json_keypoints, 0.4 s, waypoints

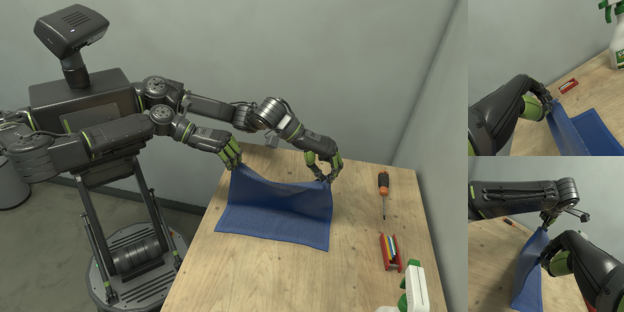R 422 309 1087, 29 41 -86, 65 57 49, 0, tips 16 43 122, 21 59 126, 4 56 125, -12 51 122, -28 53 109. L 600 484 1085, 29 17 -94, -67 -67 -32, 0, tips 16 -41 122, 23 -57 125, 6 -56 124, -10 -43 56, -22 -42 51. Camera 1014 -14 1655, -68 37 -63, 49 87 -1
{"right": {"points": [387.2, 259.2, 1190.1, 415.7, 303.0, 1081.6, 428.7, 314.5, 1091.5], "thumb": [15.9, 42.9, 122.0], "index": [20.6, 58.6, 125.8], "middle": [3.6, 56.0, 124.8], "ring": [-12.4, 51.5, 121.8], "little": [-27.9, 53.2, 109.0]}, "left": {"points": [565.6, 464.1, 1198.1, 593.2, 477.5, 1081.7, 606.9, 491.0, 1088.3], "thumb": [16.4, -41.3, 122.4], "index": [23.3, -57.0, 124.8], "middle": [5.9, -56.1, 123.9], "ring": [-9.9, -43.0, 55.9], "little": [-21.7, -41.6, 51.0]}}

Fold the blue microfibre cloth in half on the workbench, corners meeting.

{"right": {"points": [370.0, 303.4, 1143.9, 386.2, 334.1, 1028.6, 400.0, 346.7, 1035.6], "thumb": [16.8, 54.1, 118.0], "index": [20.8, 47.5, 121.5], "middle": [4.0, 51.7, 122.9], "ring": [-12.4, 51.4, 121.8], "little": [-27.8, 53.2, 109.0]}, "left": {"points": [547.3, 498.8, 1146.4, 563.7, 509.0, 1027.5, 578.0, 522.7, 1032.4], "thumb": [17.0, -53.7, 117.5], "index": [22.0, -49.2, 121.8], "middle": [5.4, -50.8, 121.6], "ring": [-10.0, -43.3, 55.7], "little": [-21.0, -40.8, 51.8]}}
